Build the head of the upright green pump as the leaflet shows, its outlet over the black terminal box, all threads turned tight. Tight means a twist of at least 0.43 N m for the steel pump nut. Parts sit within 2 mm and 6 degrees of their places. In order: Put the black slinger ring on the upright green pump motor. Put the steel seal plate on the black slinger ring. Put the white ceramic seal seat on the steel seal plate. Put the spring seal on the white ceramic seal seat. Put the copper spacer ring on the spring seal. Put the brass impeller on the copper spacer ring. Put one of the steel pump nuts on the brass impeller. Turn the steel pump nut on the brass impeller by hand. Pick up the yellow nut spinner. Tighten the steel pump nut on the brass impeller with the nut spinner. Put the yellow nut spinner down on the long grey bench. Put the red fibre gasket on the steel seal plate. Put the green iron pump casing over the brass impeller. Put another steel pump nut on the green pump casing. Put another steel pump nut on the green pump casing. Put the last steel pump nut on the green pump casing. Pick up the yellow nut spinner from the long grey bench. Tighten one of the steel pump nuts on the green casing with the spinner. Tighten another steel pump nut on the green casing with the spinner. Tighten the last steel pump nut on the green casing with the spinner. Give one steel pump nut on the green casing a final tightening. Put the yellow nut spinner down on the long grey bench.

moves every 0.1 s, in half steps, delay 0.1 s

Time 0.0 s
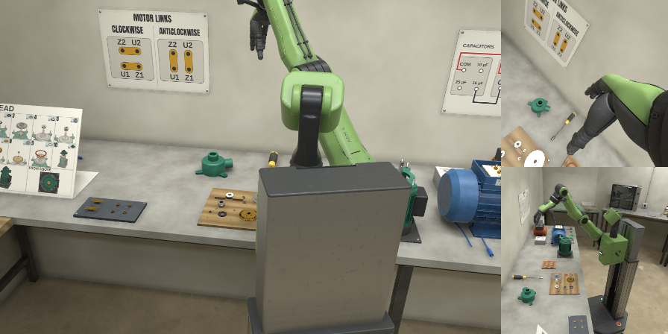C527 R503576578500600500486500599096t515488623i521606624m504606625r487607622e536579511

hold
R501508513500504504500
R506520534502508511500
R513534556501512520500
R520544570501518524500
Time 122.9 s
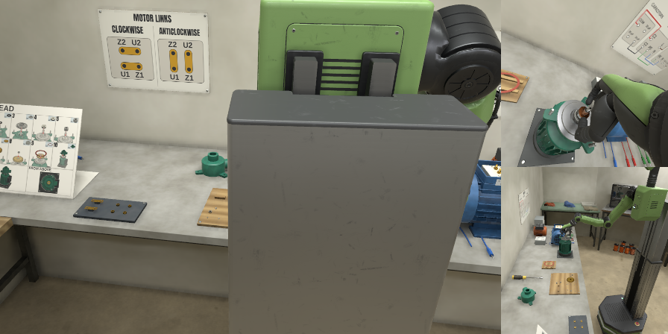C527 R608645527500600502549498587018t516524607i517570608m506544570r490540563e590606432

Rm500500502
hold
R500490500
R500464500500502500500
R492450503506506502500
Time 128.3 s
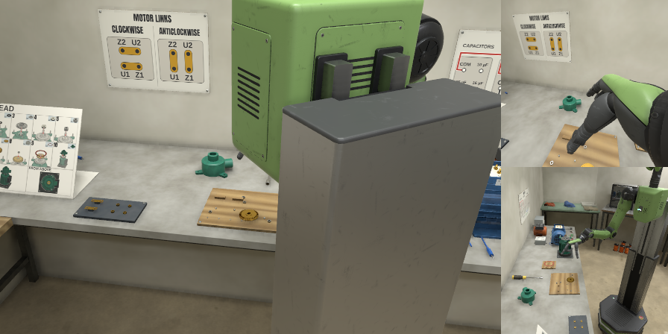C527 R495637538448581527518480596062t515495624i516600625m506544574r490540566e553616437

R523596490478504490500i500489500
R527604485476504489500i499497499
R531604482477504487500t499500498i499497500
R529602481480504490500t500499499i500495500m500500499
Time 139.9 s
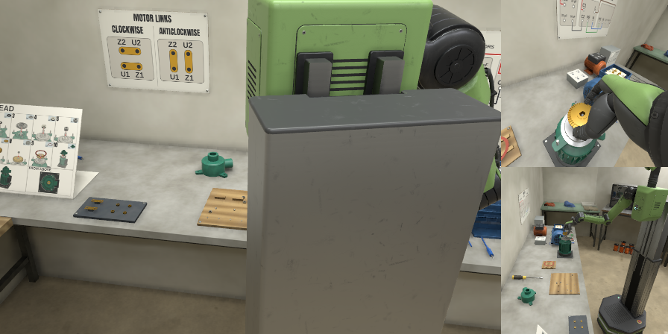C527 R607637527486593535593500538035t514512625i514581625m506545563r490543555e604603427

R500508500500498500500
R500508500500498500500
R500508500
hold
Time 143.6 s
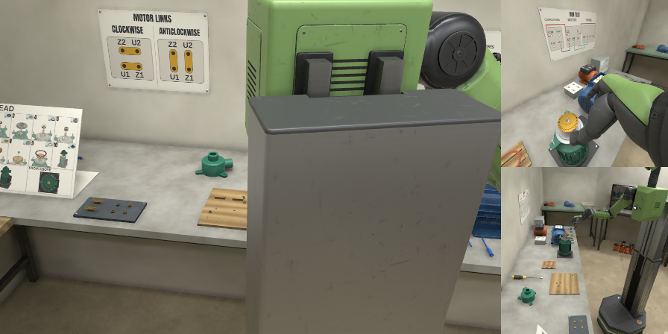C527 R607620513487583555595494531060t515497625i514600625m506544574r490541566e621594412

hold
hold
hold
hold
B500500502
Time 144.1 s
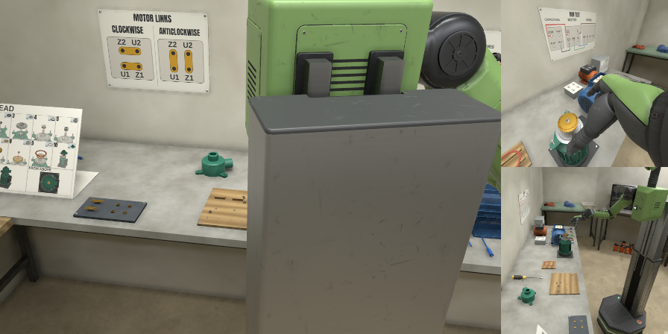C527 R607620513487583555595494531072t515488623i515605624m506544574r490541566e621594412

B500500508
B500500518
B500500529
R497500501 B500500538
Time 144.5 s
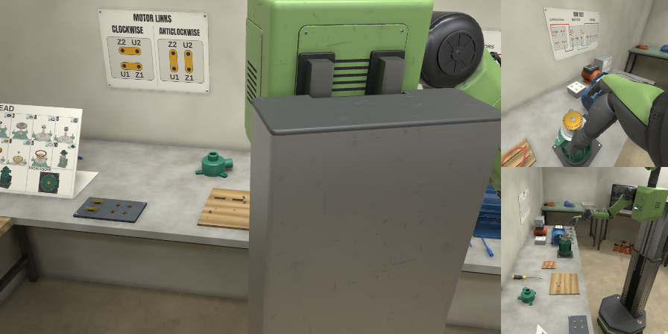C527 R602620515485583554594494534072t515488623i515605624m506544574r490541566e620594414

R497500503500498500500 B500500546
B500500554
R498498499 B500500562
R498498499 B500500568
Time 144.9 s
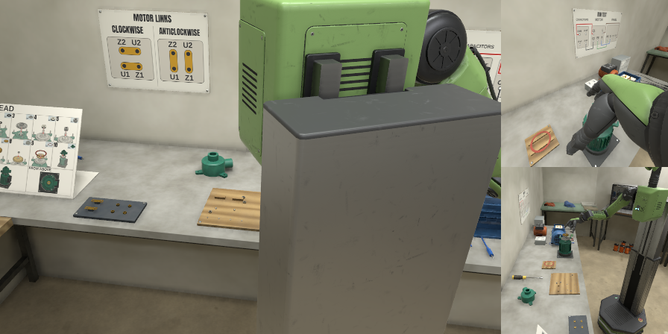C527 R582620526478583552588494547072t515488623i515605624m506544574r490541566e614594426

B500500573
R497500501 B500500578
B500500581
B500500583
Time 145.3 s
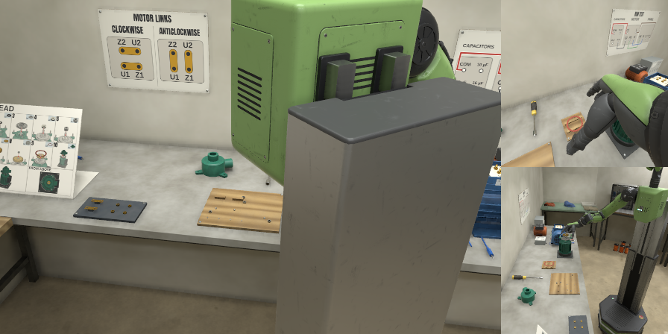C527 R548620535467583546576494565072t515488623i515605624m506544574r490541566e601594445

B500500585
B500500584
B500500583
B500500581
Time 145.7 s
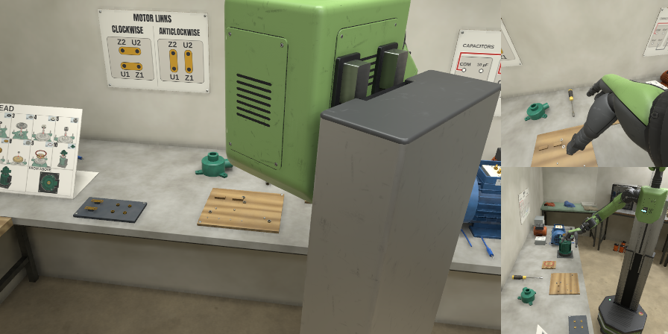C527 R508620536457583536558494582072t515488623i515605624m506544574r490541566e582595462

B500500578
B500500573
B500500567
B500500561
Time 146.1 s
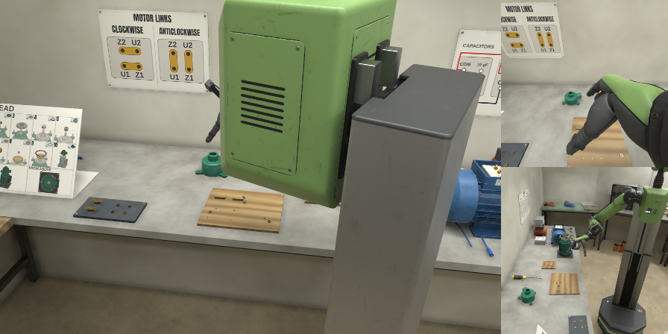C527 R473620529450583526538494592072t515488623i515605624m506544574r490541566e561595473

B500500554
B500500546
R502500501 B500500537
B500500527
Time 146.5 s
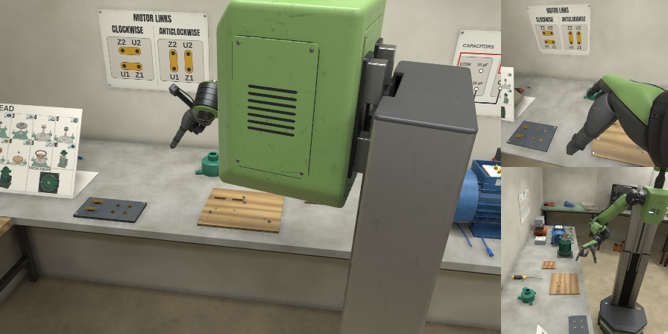C527 R450620520447583518524494597072t515488623i515605624m506544574r490541566e545595478

B500500518
R504500500
B503500499
R502498501500500500500 B510500490
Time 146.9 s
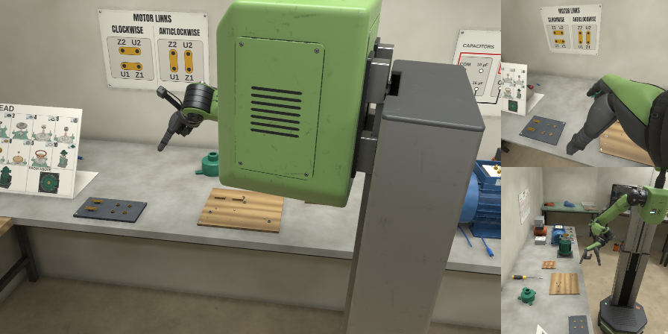C527 R444620517446583516519494598072t515488623i515605624m506544574r490541566e539594479

B519500482
R495502502 B529499475
R495504502 B537499468
B545498461
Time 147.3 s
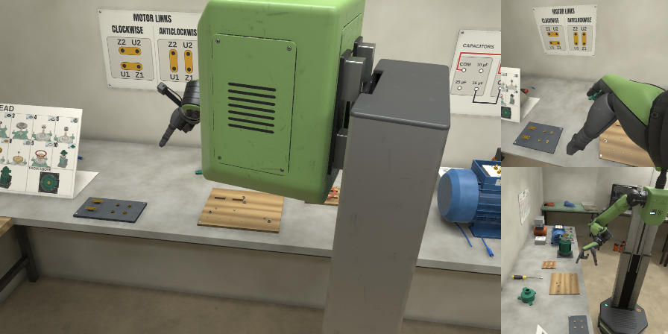C527 R445620524447582519525494597072t515488623i515605624m506544574r490541566e537594481

B551498456
B557497451
B562497446
R499502502 B567496442
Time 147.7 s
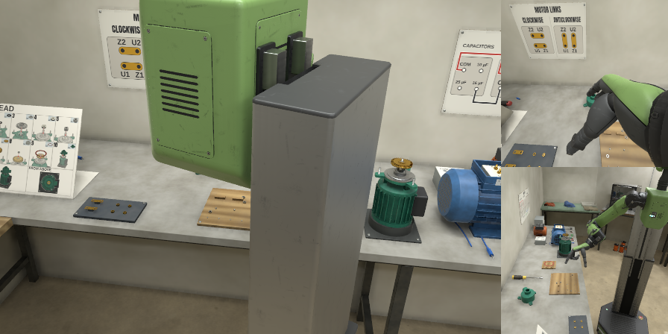C527 R445620542450582526538494592072t515488623i515605624m506544574r490541566e531594486

R499502502500502500500 B570496440
B572496438
B573496437
R502500501 B573496436
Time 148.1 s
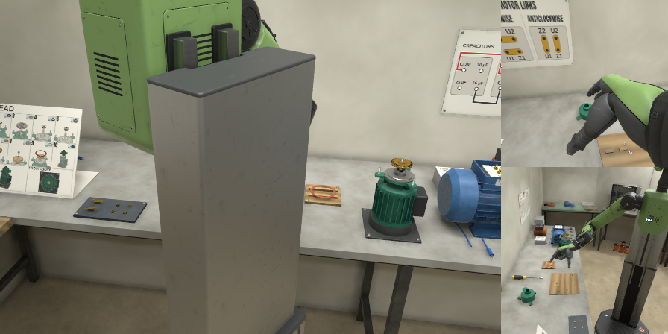C527 R449620565456583535554494584072t515488623i515605624m506544574r490541566e524594495

B572496438
B570496440
B566496442
B562496446
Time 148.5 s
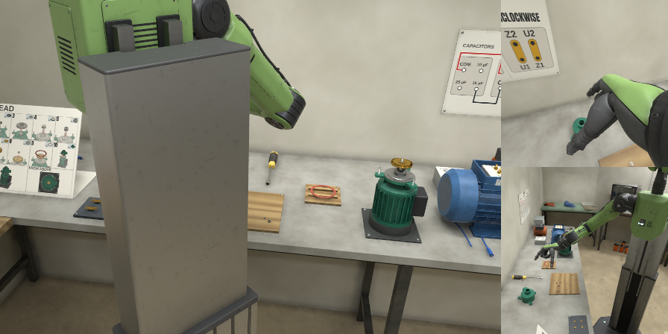C527 R457620588463583542569494573072t515488623i515605624m506544574r490541566e518594505

B556497452
B550497459
B543498464
B536498471
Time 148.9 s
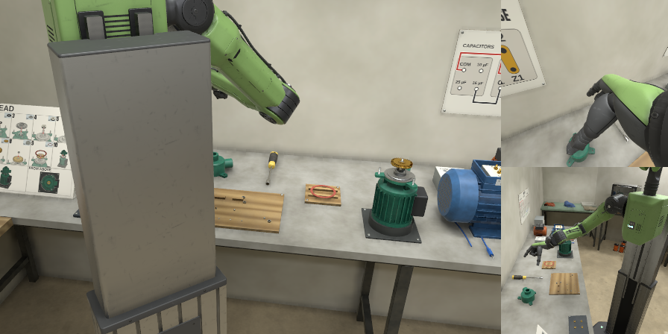C527 R466620604469583547578494562072t515488623i515605624m506544574r490541566e515594513

R501498498 B527499478
R499498497 B518499485
R499498497500498500500 B509499492
hold
